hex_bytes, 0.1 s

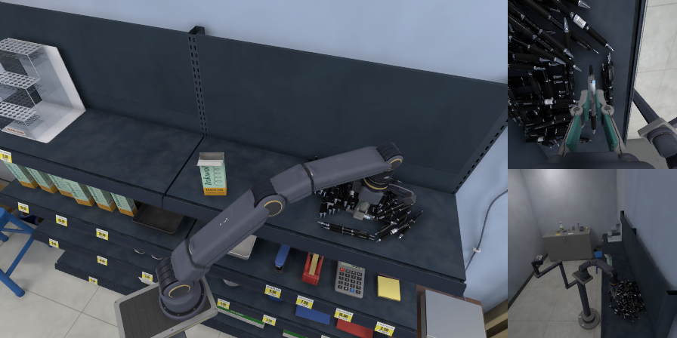R 309 742 528, -4 100 1, -38 -1 -92, 10. Camera 807, 1 73 68, 100 -1 0

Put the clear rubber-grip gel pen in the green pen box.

7C67FC7C28158357E3FF7
